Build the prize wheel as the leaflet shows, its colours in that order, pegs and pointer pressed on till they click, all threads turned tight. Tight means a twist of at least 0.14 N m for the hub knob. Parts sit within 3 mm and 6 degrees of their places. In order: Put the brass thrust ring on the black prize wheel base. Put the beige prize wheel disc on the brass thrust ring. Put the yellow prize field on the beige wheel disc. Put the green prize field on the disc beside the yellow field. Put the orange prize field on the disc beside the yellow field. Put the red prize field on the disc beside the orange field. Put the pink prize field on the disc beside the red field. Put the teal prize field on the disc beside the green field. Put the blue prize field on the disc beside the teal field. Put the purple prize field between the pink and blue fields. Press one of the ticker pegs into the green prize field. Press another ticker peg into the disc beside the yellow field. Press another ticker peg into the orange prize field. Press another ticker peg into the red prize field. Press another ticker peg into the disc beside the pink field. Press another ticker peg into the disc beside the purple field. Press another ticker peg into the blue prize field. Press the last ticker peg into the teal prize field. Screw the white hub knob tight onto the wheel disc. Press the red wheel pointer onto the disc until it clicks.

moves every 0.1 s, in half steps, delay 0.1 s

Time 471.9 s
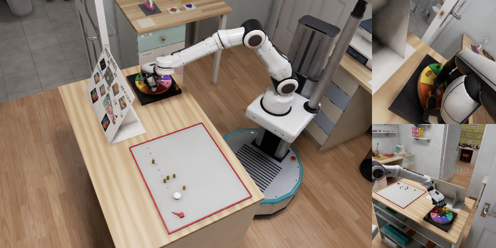C549 R466799572496600506451493587015t524540654i525591656m509562594r486558583l469558574e584698550

R521448437500494500500t500501500m500500508r500500504l502497505
R529476414500494498500r500500503l501499506
R530492400500494498500m500501503
R530498398500492500500m500500502r500500503
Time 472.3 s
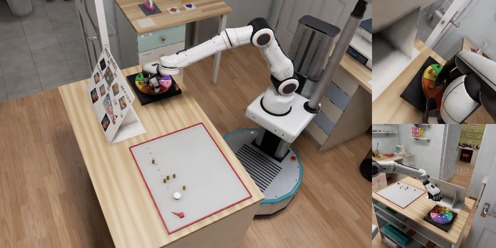C549 R471790556496600506448492585017t524540654i524593656m509562604r486557590l470555582e590694547

R532502398498492500500r500500503l500500502
R532500398498492498500r500500503l500500501
R531498402498494498500
R530498400498494500500
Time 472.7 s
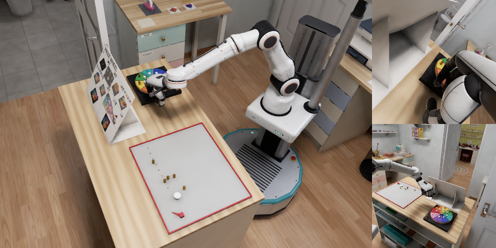C549 R477790534495600506443492582016t524540654i524593656m509561605r486557593l469555585e594692540

R530500400498492500500
R532500400498492498500
R532498400498492498500
R529498402498492498500
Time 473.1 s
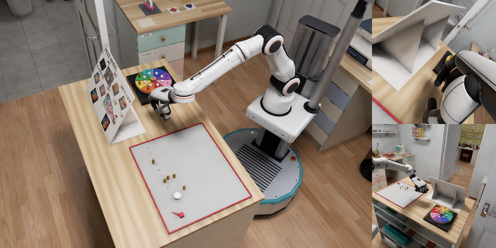C549 R484790511495600506439492579016t524540654i524593656m509561605r486557594l469555585e596693532

R529500402498492500500
R532500400498492500500
R531498402498492500500
R529500404498494498500
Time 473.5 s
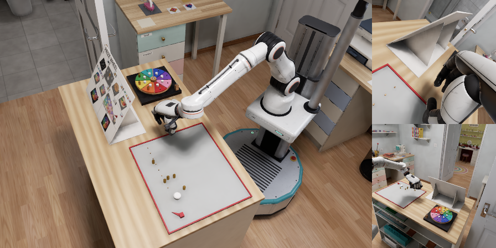C549 R490790489495600506434492575016t524540654i524593656m509561605r486557594l469555585e597695524

R529500402498494498500
R530500400498492500500
R532502400498492500500
R529506402498492500500
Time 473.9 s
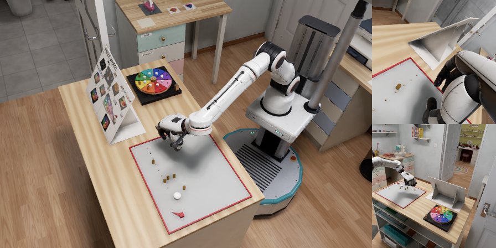C549 R497790467495600505431492572016t524540654i524593656m509561605r486557594l469555585e597700515

R529518404498492500500
R528532411498492500500
R520552432498492500500
R514566454498492500500
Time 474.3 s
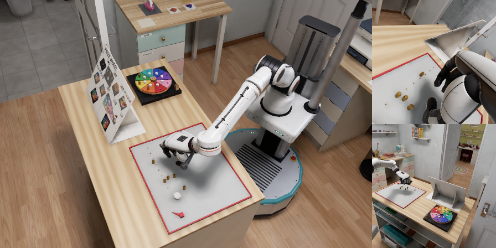C549 R503798445495600506426492567016t524540654i524593656m509561605r486557594l469555585e597711501

R505562481
R503550496
R500526502
R499508504
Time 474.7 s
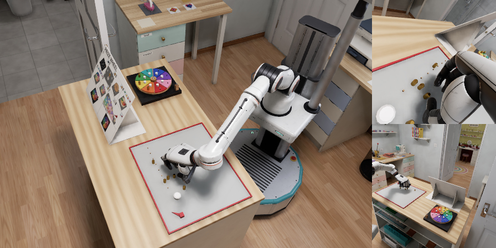C549 R504808442495600505425493566016t524540654i524593656m509561605r486557594l469555585e596714498

hold
hold
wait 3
R499498504
hold
